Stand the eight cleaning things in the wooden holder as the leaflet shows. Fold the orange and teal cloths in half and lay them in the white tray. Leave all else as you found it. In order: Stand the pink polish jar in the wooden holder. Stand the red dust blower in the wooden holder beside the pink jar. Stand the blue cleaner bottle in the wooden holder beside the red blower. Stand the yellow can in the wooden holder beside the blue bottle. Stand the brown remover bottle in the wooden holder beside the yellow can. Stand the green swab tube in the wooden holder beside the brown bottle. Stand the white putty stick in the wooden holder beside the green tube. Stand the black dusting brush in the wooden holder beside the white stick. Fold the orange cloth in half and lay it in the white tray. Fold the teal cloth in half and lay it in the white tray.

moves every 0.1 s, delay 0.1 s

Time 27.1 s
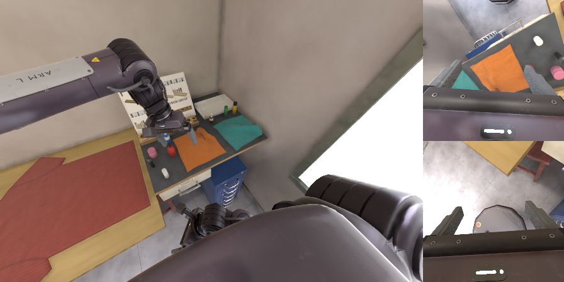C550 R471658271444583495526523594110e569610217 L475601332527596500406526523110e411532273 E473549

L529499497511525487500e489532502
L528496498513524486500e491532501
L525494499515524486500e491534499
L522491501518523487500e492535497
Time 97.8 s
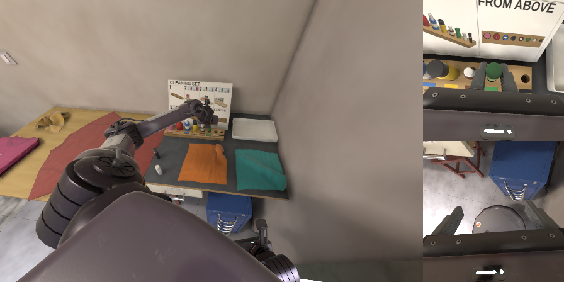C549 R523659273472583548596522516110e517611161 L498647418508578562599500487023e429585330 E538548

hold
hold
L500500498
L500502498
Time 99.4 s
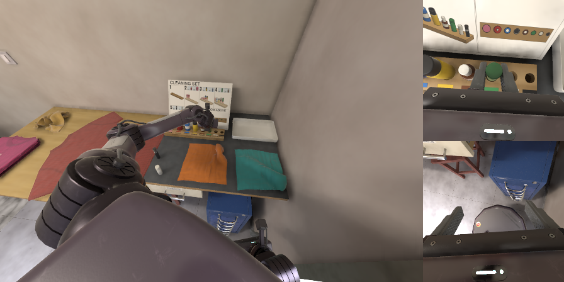C549 R523659273472583548596522516110e517611161 L498654418508578562599500487023e430587329 E538548

hold
L500499498500500500510
L500499498500500500507
hold
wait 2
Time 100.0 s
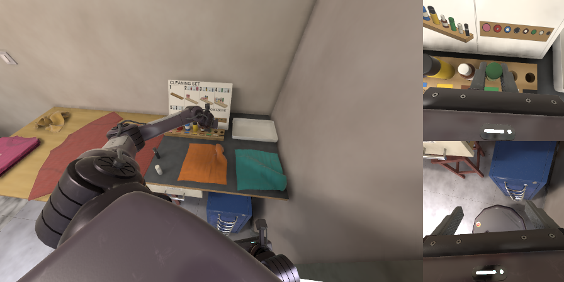C549 R523659273472583548596522516110e517611161 L498654418508578562599500487032e429587329 E538548

hold
L500493496
L500483491
L496475486501500500513
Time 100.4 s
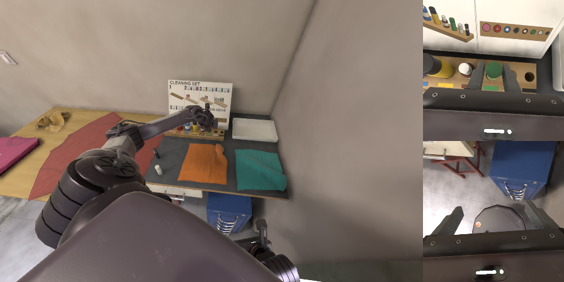C549 R523659273472583548596522516110e517611161 L498651416508578562599500487030e428586329 E538548

L489472481503500500500
L480478474504499500500
L472489467504499499500
L468496463503500499500
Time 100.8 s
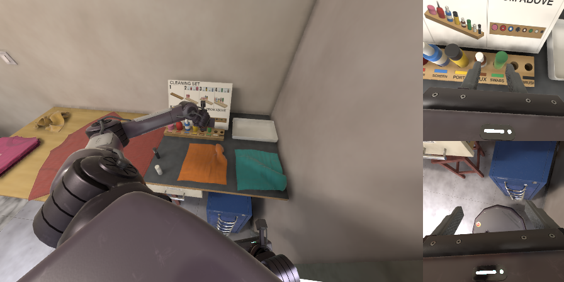C549 R523659273472583548596523516110e517611161 L489642406508575566599500488043e415577325 E538548

L467498462503500500500
L468499462503500500500
L468499462502500500500
L468498462502500500500
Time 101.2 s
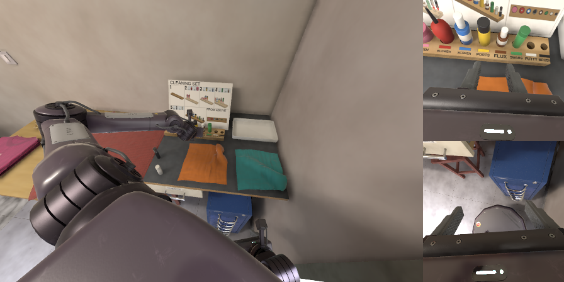C549 R524659273472583548596522516110e517611162 L475642389508572569599500488043e403555319 E538548

L468498462503499500500
L467499462503499500500
L467499462503500499500
L467499463503500499500
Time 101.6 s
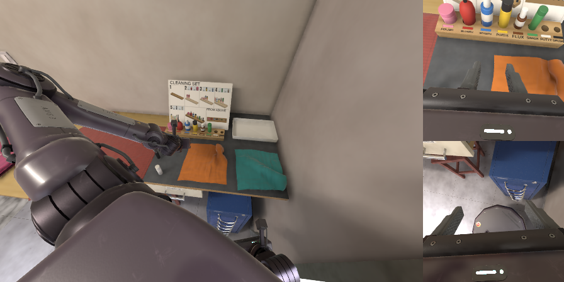C549 R524659273472583548596522516110e517611162 L462642375508569572599501489043e402537316 E538548

L467498463503500500500
L468498463504500499500
L468498463504500499500
L467499464504499500500
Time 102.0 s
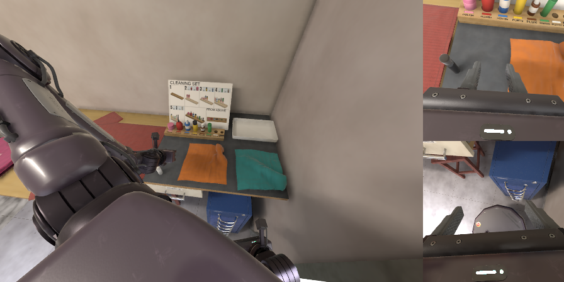C549 R524659273472583548596522516110e517611162 L445641356508566575599500489043e407526317 E538548

L468501464504499500500
L474506470504500499500
L484514482504500499500
L493515491503500500500
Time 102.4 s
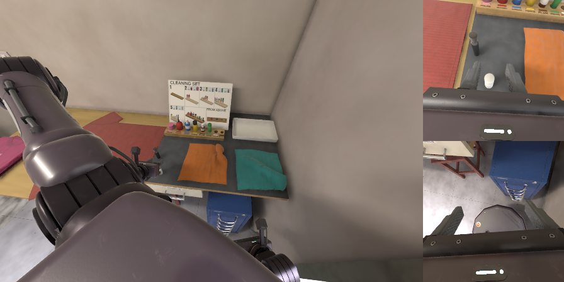C548 R524659274472583548596522516110e517611162 L434644344508562578599500489043e404538319 E538548

L499507496
hold
hold
hold
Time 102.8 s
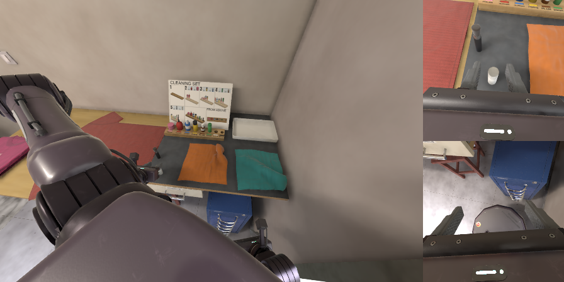C549 R524659273472583548596522516110e517611162 L433646344508561579599501489043e403542318 E538548

hold
L500500499
L500500500
hold
hold
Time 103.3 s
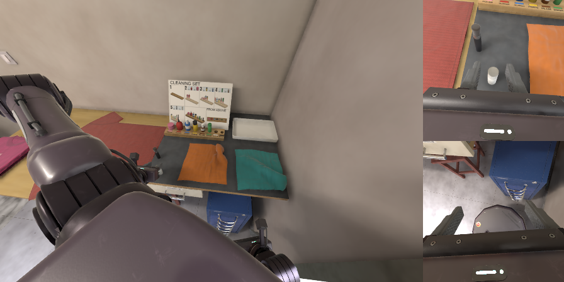C549 R524659273472583548596522516110e517611162 L433647344508561579599501489043e403542318 E538548

hold
L501507503
L501515508
L501516507
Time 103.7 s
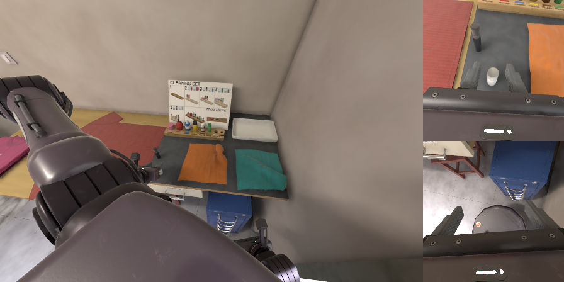C548 R524659273472583548596522516110e517611162 L433650346508561579599501489043e402544318 E538548

L501515504
L501513501
L501511499
L500507498
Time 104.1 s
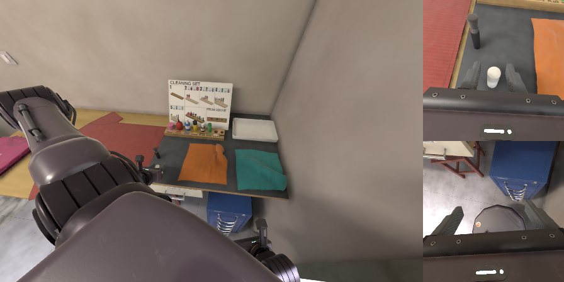C549 R524659273472583548596522516110e517611162 L434656347508561579599501489043e401550317 E538548

L500502499
hold
L501499499500500500475
hold
hold
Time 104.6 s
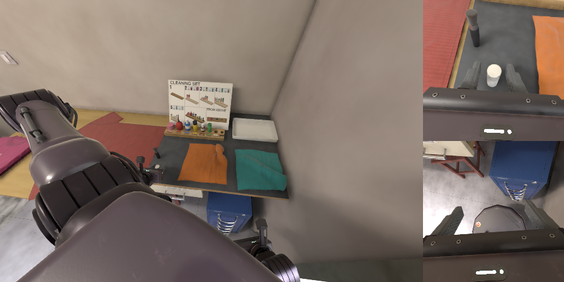C549 R524659273472583548596522516110e517611162 L434657347508561579599501489043e401550317 E538548

hold
hold
L500499499501500500495
hold
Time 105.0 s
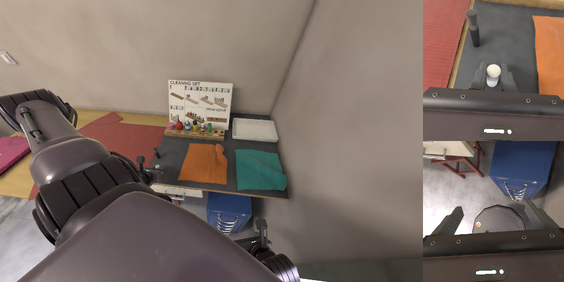C549 R524659273472583548596522516110e517611162 L434657347508561579599501489021e401551317 E538548

L500499498
L500497498
L500487499
L501475499
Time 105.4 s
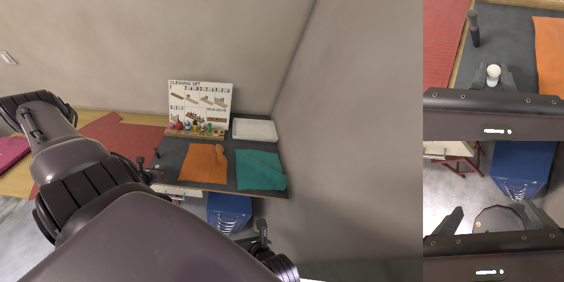C549 R524659273472583548596522516110e517611162 L434656347508560579599501489021e401549317 E538548

L501464499500499500500
L503458502500498500500
L513463512500498500500
L525473523500498500500
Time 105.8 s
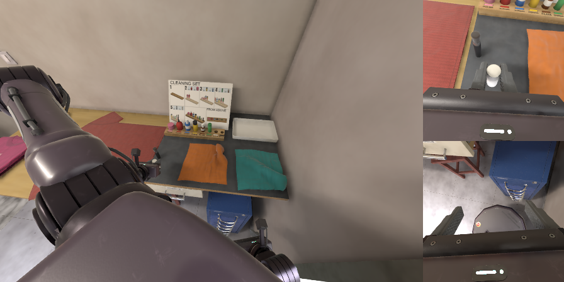C549 R524659273472583548596522516110e517611162 L435640348507561579600501491021e406531319 E538548

L533486530500498500500
L537496533500498500500
L537499534500498500500
L537499534500498500500
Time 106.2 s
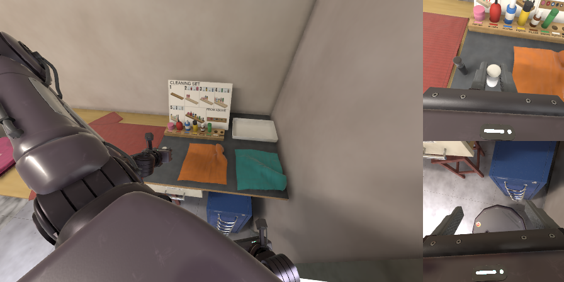C549 R524659273472583548596522516110e517611162 L450635363504560580600501495021e406526316 E538548

L536499534500498500500
L536500533499498500500
L536500533499498500500
L536499533500498500500
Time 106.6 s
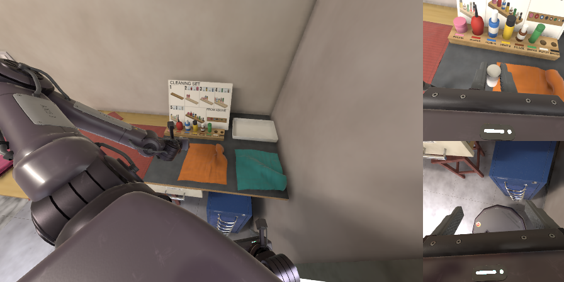C549 R524659273472583548596522516110e517611162 L466635379502560580600500498021e401544317 E538548

L537500533500498501500
L537500533499498501500
L537500533500498500500
L537500532500498500500
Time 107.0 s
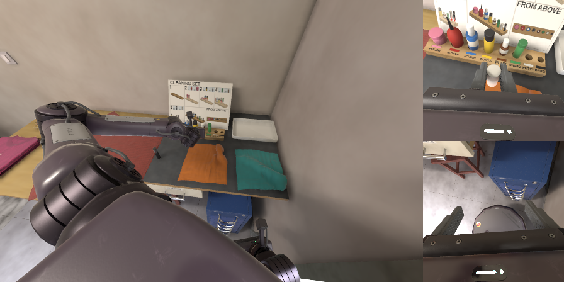C549 R524659273472583548596522516110e517611161 L483635394499561579600500502021e409571322 E538548

L537500532
L537499533500499500500
L537501533501498500500
L535506531501498500500
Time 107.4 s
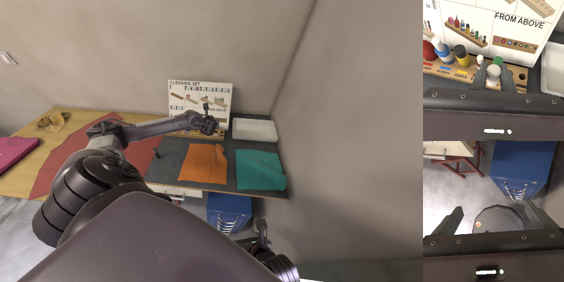C549 R524659273472583548596522516110e517611161 L499636410496561579600500505021e426586328 E538548

L523516520501498500500
L510526508
L501526501
L498520499500500500500
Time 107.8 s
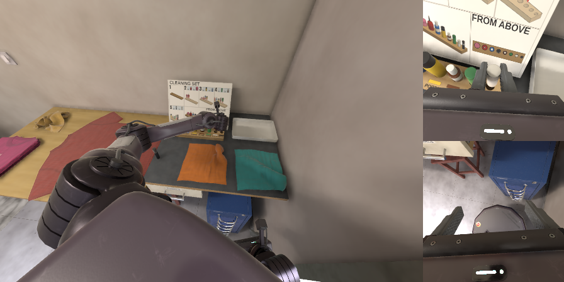C549 R523659273472583548596523516110e517611161 L508644418494561579600500507021e435588331 E538548

L499511498
L500503498
hold
hold
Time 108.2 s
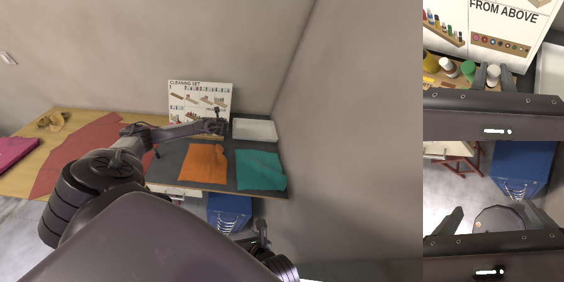C549 R523659273472583548596522516110e517611161 L508649418494561579600500507021e436589331 E538548

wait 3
L500498498
hold
hold
L499499498
hold
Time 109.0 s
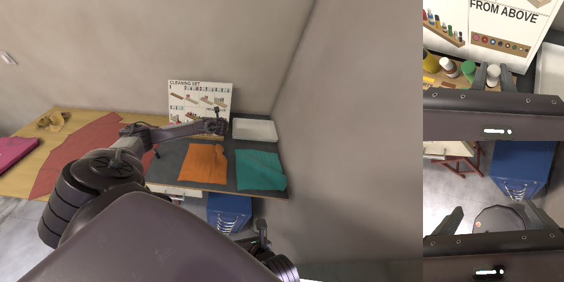C549 R523659273472583548596522516110e517611161 L507649418494561579600500507021e436589331 E538548

L500500499
L500502499
L501504499
L501504499
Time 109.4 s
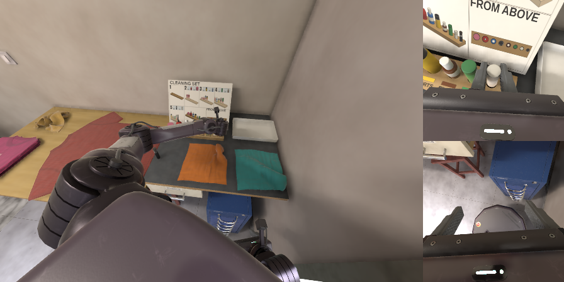C549 R523659273472583548596522516110e517611161 L507650418494561579600500507021e437589331 E538548

L500504499
L500504498
L500504498
L500504498
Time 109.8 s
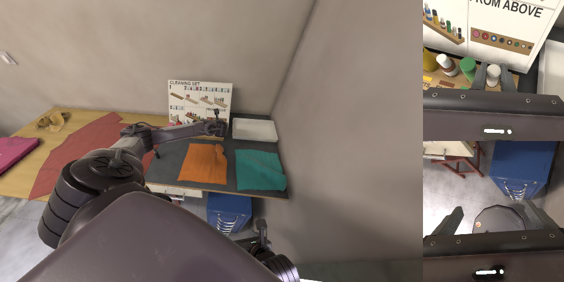C549 R523659273472583548596522516110e517611161 L507652418494561579600500507021e437590331 E538548

L501504499
L501504499
L500504498
L499504498
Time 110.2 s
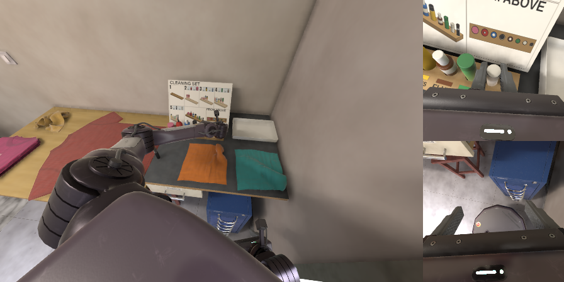C549 R523659273472583548596522516110e517611161 L507655418494561579600500507021e438590331 E538548

hold
hold
L500501499500500501500
hold
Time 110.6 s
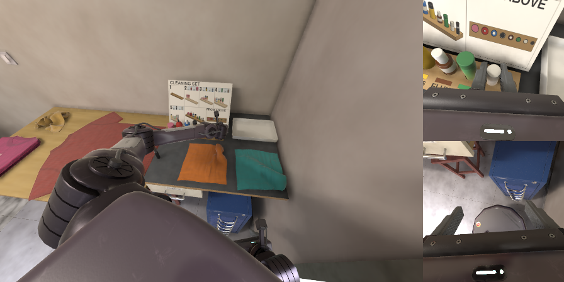C549 R523659273472583548596522516110e517611162 L507655418494561579600500507021e438590331 E538548

hold
L500499499
hold
hold
hold
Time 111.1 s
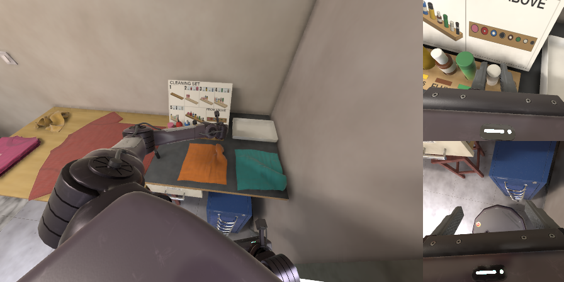C549 R523659273472583548596522516110e517611161 L508655418494561579600501507021e438590331 E538548

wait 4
L500499499500500500510
L500499499500500500507
hold
hold
L501497498
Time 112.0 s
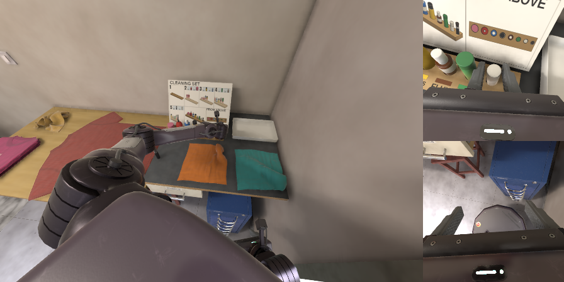C549 R523659273472583548596522516110e517611161 L507655418494561579600501507030e438590331 E538548

L501489494
L500479490
L500469489500498500500
L498461490499495499512
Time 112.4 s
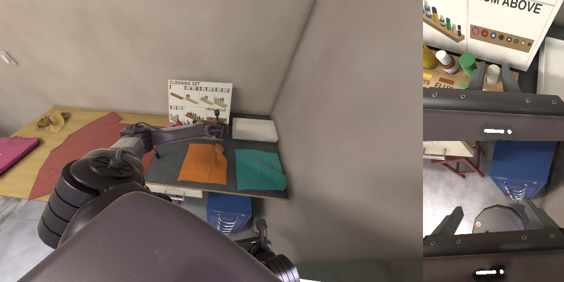C549 R523659273472583548596522516110e517611161 L508651416494561579600501507028e436589330 E538548

L486463487497492499500
L472471481496489499500
L461483477497488498500
L454494474497489498500
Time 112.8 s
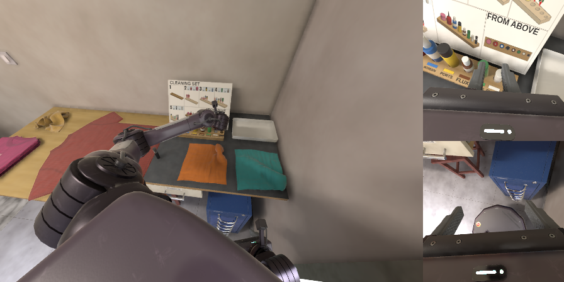C549 R523659273472583548596523516110e517611161 L499635409485564575598499521032e430595324 E538548

L452499472497489499500
L453500472497489499500
L453501472497489499500
L453501471497489499500
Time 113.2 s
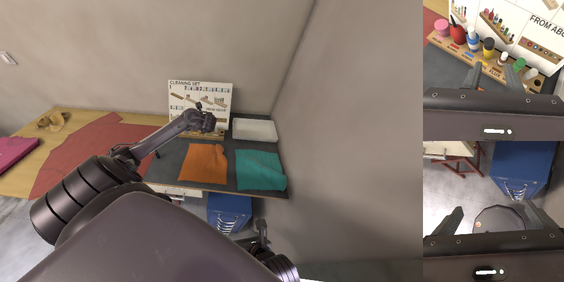C549 R523659273472583548596522516110e517611161 L481634399476567570594498534040e424602314 E538548

L453501471497489499500
L452501471496489499500
L452501471496489499500e501519456
L453501471497489499500e501515458
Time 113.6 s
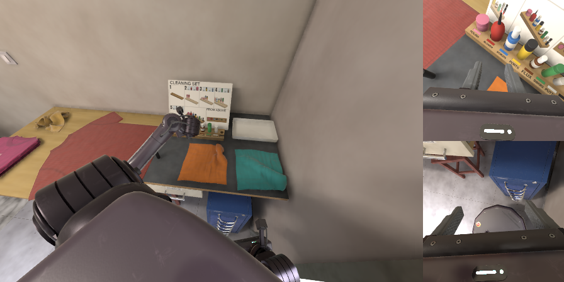C549 R524659273472583548596522516110e517611162 L457634386466572561586498550040e421615290 E538548

L453500471497489499500e505513461
L454501471497489499500e510512463
L455504471496488499500e510509467
L457508473496488499500e508506472
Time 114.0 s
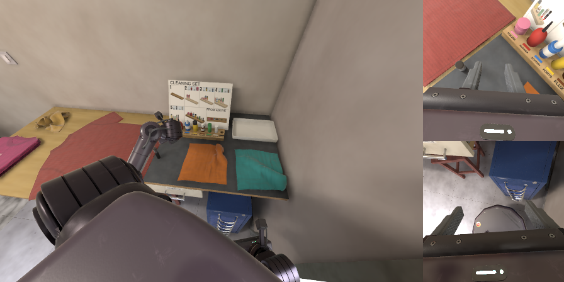C549 R524659273472583548596522516110e517611162 L439634376459574553578498562040e424619277 E538548

L470515480497490499500e497499482
L485520489498492499500
L495514495499495500500
L500505498
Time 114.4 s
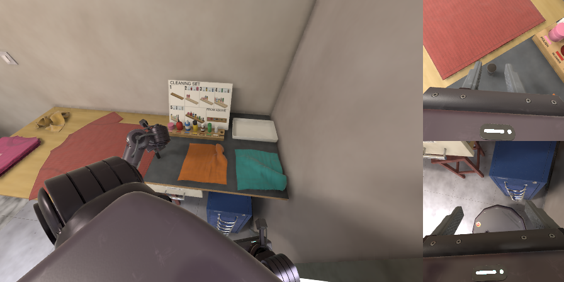C548 R524659274472583548596522516110e517611162 L425642367453578542567500574040e422618269 E538548

L501500499
hold
hold
hold
